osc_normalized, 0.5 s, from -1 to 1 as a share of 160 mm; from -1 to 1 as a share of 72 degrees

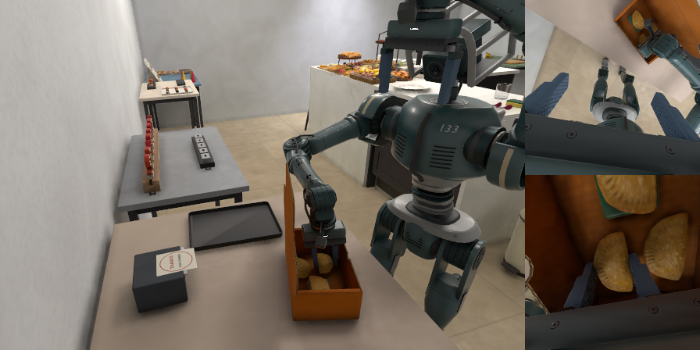R 469 -31 30, -9 5 -99, 82 -56 -10, 43. L 437 125 524, 0 0 -100, 0 -100 0, 110. Base. Camera 1015 470 657, -51 -74 -44, -82 58 -3

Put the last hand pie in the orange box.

[0.000, -0.002, -0.037, 0.005, -0.002, 0.000, 0.02, 0.000, 0.000, 0.000, 0.000, 0.000, 0.000, -1.00, 0.000, 0.000, 0.000]
